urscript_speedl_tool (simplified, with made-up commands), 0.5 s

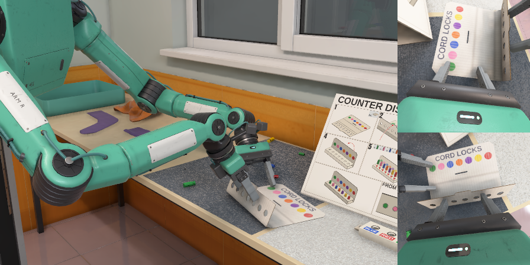R 112 492 1104, 47 86 18, 35 0 -94, 82. L 167 535 1230, 23 75 -62, -94 1 -34, 66. Camera 552, -1 29 96, 100 2 0

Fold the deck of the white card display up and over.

right: speedl(in_tool([-0.065, 0.004, 0.033, 0.01, -0.12, -0.03]), a=5)
right: rq_move(65)
left: speedl(in_tool([-0.002, 0.001, 0.002, 0.00, 0.00, 0.00]), a=5)
left: rq_move(102)
